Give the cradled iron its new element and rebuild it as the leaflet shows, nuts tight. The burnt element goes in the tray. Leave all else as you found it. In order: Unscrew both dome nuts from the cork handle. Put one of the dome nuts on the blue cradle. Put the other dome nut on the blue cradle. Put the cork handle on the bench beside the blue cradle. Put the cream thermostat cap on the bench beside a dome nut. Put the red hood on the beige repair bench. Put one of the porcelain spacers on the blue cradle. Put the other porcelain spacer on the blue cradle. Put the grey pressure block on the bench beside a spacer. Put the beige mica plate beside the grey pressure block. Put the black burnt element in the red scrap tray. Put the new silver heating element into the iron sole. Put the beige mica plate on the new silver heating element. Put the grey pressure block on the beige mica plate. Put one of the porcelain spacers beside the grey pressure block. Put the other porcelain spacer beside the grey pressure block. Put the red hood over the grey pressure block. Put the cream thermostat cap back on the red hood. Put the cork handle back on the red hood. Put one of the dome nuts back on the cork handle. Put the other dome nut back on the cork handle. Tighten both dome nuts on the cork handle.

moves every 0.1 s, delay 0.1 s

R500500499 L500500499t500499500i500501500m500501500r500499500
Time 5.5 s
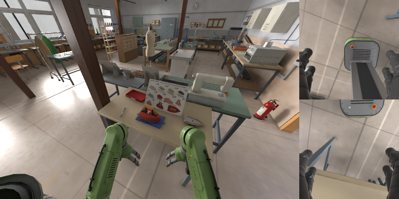C537 R544658309500600500401500511126t518426647i518574647m482574647r482426647e551623238 L466658314500600500599500489126t518574647i518426647m482426647r482574647e452623243 E506537

R501501501500495500500t500506500i500494500m500494500r500506500 L500501502500495500500t500494500i500506500m500506500r500494500
R504502505500487500500t500512500i500489500m500489500r500511500 L500502507500487500500t500488500i500512500m500512500r500488500
R506503508500482500500t500511500i500489500m500489500r500511500 L499503510500482500500t500489500i500511500m500512500r500488500
R506503509500481500500t500509499i500490499m500490499r500510499 L500503511500481500500t500491500i500511500m500511500r500489500
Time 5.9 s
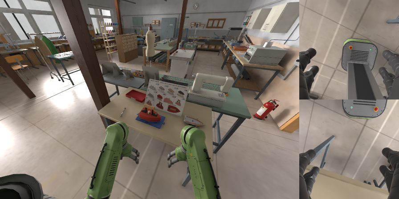C537 R545659311500600500400500498114t518435647i518565647m482565647r482435647e551623239 L466659316500600500600500502113t518565647i518435647m482435647r482565647e452624245 E506537

R506503508500481500500t500506500i500489500m500489500r500511500e500504508 L500503510500481500500t500494500i500511500m500511500r500489500
R506502508501481500500t500505500i500489500m500489500r500511500e500507509 L500502510501481500500t500495500i500511500m500511500r500489500e501501505
R506503508501481500500t500505500i500488500m500488500r500512500 L500502509501481500500t500495500i500511500m500511500r500489500
R505502507500481500500t500507500i500489500m500489500r500511500 L500502509500481500500t500493500i500511500m500511500r500489500
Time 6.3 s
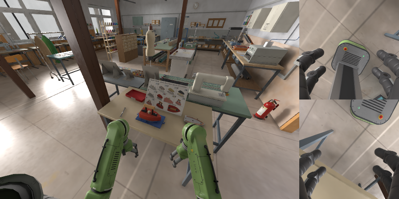C537 R547659314500600500405500470092t518443647i518552647m482552647r482448647e551623242 L466659320500600500595500530092t518556647i518448647m482449647r482551647e453624249 E506537

R506503507500481500500t500508500i500489500m500489500r500511500 L499503510500481500500t500492500i500511500m500511500r500489500
R506503508501482500500t500508500i500488500m500488500r500512500 L499503511501482500500t500491500i500512500m500512500r500488500
R505503508501482500500t500509500i500488500m500488500r500512500 L500503510501482500500t500491500i500512500m500512500r500488500
R505503508500481500500t500509500i500488500m500488500r500512500e500503508 L500503510500481500500t500491500i500512500m500512500r500488500e501503506
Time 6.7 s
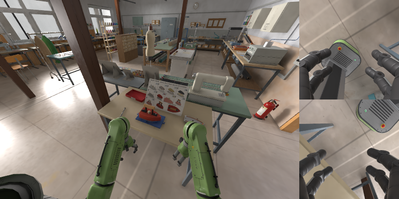C537 R550661318500600500417500445069t518453647i518538647m482538647r482462647e551623245 L466661325500600500583500555068t518546647i518462647m482462647r482538647e454626254 E506537

R506502508500481500500t500509500i500488500m500488500r500512500 L499503510500481500500t500492500i500512500m500512500r500488500
R506502507501481500500t500511500i500488500m500488500r500512500 L500502510500481500500t500489500i500513500m500513500r500487500
R506503507501481500500t500512500i500493500m500493500r500507500 L500502509500481500500t500488500i500506500m500506500r500494500
R506503508501481500500t500512500i500494500m500494500r500506500 L500503509501481500500t500488500i500506500m500506500r500494500e501501508
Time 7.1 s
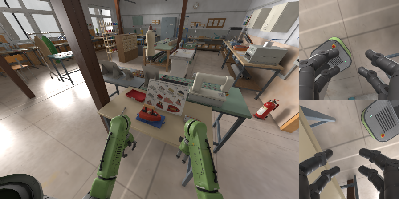C537 R552662322499600500436499423042t518466647i518524647m482524647r482476647e551623248 L466662330500600500564500577042t518534647i518476647m482476647r482524647e454627258 E506537

R506503508500481500500t500512500i500496500m500496500r500504500 L499503510501481500500t500487500i500504500e501498507
R506503507500481500500t500504499i500492498m500492498r500508498e501502509 L500502510501481500500t500495498i500510497m500510497r500490497e501497508
R506503507501481500500t500514494i500476490m500476490r500524490 L500503510500481500500t500485494i500525490m500524490r500476490e501498508
R505503508501482500500t500502500i500498500m500498500r500502500 L500503509500481500500t500496499i500504499m500504499r500496499e501499508
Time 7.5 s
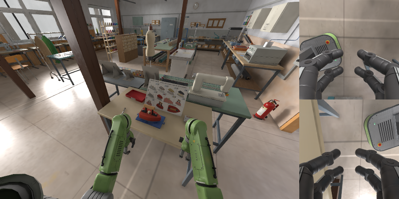C537 R555664325499600499460499408023t518478646i518517646m482517646r482483646e552623252 L466664334500600500540500592021t518521646i518484645m482484645r482516645e455627262 E506537

R505502508501481499500t500510497i500490496m500490496r500510496e501502509 L499502510501481500500t500489497i500510496m500510496r500490496e501499509
R506503507500481499500t500497503i500512505m500512505r500488505e501503509 L499503510501482500500t500505503i500486505m500488504r500512504e501498508
R505501505500486500500m500509503r500491503e501501507 L499502507500486500500
R502500502 Lm500489504r500511504
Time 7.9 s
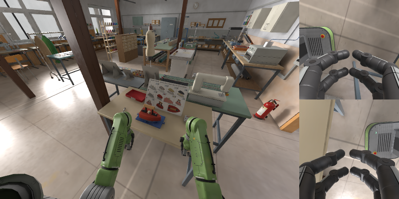C537 R557666329500600499487499401011t518484645i518511645m482512645r482488645e552624255 L466666339500600500514500599010t518515645i518489644m482489644r482511644e455626265 E506537

Ri500505501
Rm500502500r500498500 L500499499501500500500
L500499499
hold
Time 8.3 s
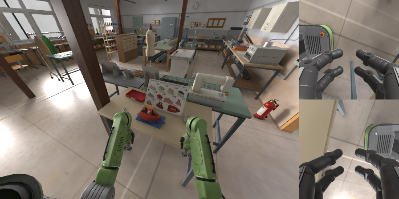C537 R558666329500600499489499401021t518481647i518519647m482519647r482481647e552624256 L465666339500600500510500599022t518519646i518481647m482481647r482519647e455626266 E506537

hold
hold
L500499498
hold
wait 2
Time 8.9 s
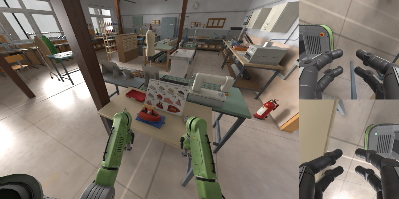C537 R558666329500600499489499401022t518481647i518519647m482519647r482481647e552624256 L466666339500600500511500599022t518519646i518481647m482481647r482519647e455626266 E506537

R500499499 L500499499
R500494499e500496500 L500495499e500494501
R500487499e500489500 L500487499e500487501
R499479499e500482501 L500479499e500481501
R499475499e500478501 L500475499e500477502
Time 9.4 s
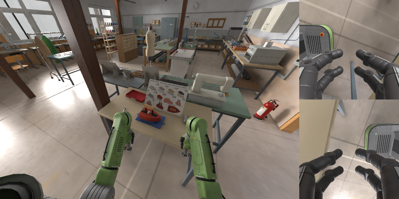C537 R558665329500600500489500401022t518481647i518519647m482519647r482481647e552624255 L466665339500600500511500599022t518519646i518481647m482481647r482519647e455625266 E506537

R500475499e500477501 L500475499e500477501
R500478499e500478500 L500477499e500478501
R500478499e500478500 L500478499e500478501
R500477499e500477500 L500477499e500477501
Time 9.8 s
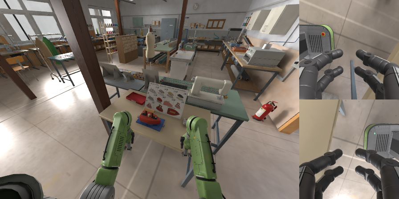C537 R557665329500600500489500401022t518481647i518519647m482519647r482481647e552624256 L466664339500600500511500599022t518519646i518481647m482481647r482519647e455625266 E506537

R500478499e500478500 L499478499e500478501
R500479499e500479500 L499479499e500479501
R500483499e500482500 L500483499e500482501
R500489499e500487499 L500489499e500487500
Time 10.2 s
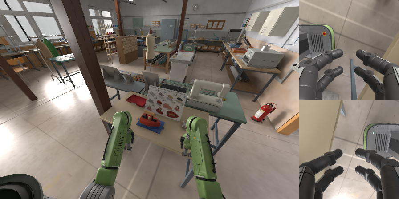C537 R557665329500600500489500401022t518481647i518519647m482519647r482481647e552624256 L465665339500600500511500599022t518519646i518481647m482481647r482519647e455625266 E506537

L500496499
R500499499
hold
hold
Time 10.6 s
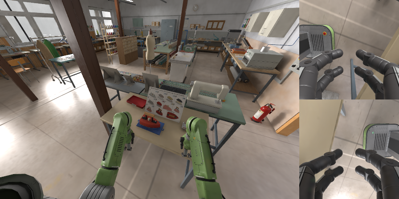C537 R557666329500600499489499401022t518481647i518519647m482519647r482481647e552624256 L466666339500600500511500599022t518519646i518481647m482481647r482519647e455625266 E506537

hold
B502501499
B506506496
B513512492
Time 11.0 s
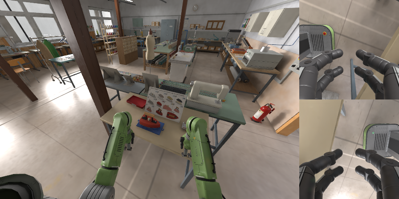C537 R557665330500600500489500401022t518481647i518519647m482519647r482481647e552624256 L465665339500600500511500599022t518519646i518481647m482481647r482519647e455625266 E506537

B520519487
B528525483
B534531479
B539535476
